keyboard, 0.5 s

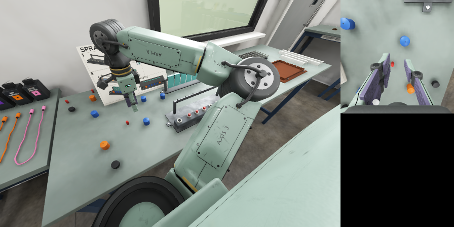R -156 333 348, 1 100 0, 49 -1 -87, 30. Base. Camera 453, 0 74 67, 100 0 0

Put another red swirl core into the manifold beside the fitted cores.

> a47 f42 s8
